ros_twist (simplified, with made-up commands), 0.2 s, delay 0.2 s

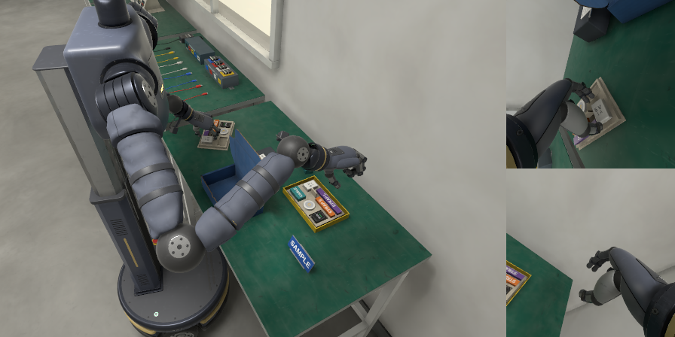R 579 -332 1133, 41 -8 -91, 89 27 38, 48, tips 15 15 125, 23 78 125, 6 78 126, -10 40 66, -21 39 60. L 251 283 850, 12 34 -93, -94 34 0, 53, tips 15 -13 125, 24 -82 126, 6 -80 125, -10 -40 64, -21 -39 57. Base. Camera 205 -879 1753, 15 70 -69, 98 -21 1

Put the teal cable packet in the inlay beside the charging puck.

right_twist: {linear: {x: 0.000, y: 0.000, z: 0.000}, angular: {x: 0.00, y: 0.00, z: 0.00}}
right_gripper: {position: 0.049}
right_thumb: {thumb_x: 0.000, thumb_y: 0.000, thumb_z: 0.000}
right_index: {index_x: 0.000, index_y: 0.000, index_z: 0.000}
right_middle: {middle_x: 0.000, middle_y: 0.000, middle_z: 0.000}
right_ring: {ring_x: 0.000, ring_y: 0.000, ring_z: 0.000}
right_little: {little_x: 0.000, little_y: 0.000, little_z: 0.000}
left_twist: {linear: {x: 0.200, y: -0.130, z: 0.147}, angular: {x: -0.37, y: -0.11, z: 0.16}}
left_gripper: {position: 0.050}
left_thumb: {thumb_x: 0.000, thumb_y: 0.000, thumb_z: 0.000}
left_index: {index_x: -0.002, index_y: 0.011, index_z: 0.003}
left_middle: {middle_x: 0.000, middle_y: 0.000, middle_z: 0.000}
left_ring: {ring_x: 0.000, ring_y: 0.000, ring_z: 0.000}
left_little: {little_x: 0.000, little_y: 0.000, little_z: 0.000}
cmd_vel: {linear: {x: 0.000, y: 0.000}, angular: {z: 0.00}}
